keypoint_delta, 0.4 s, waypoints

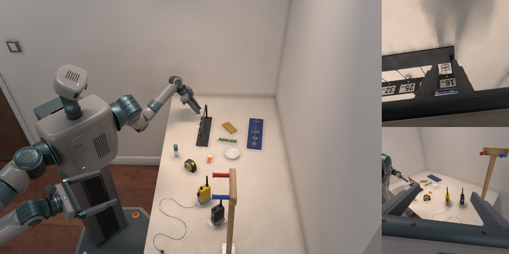R -363 976 761, 76 27 58, 55 20 -81, 128. L -11 1382 1694, 53 85 -7, 14 0 99, 34. Base. Camera 2249, -3 67 74, 100 4 0

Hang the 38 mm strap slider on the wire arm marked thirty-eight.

R500500500 L473461501504498504500503504 B500500500
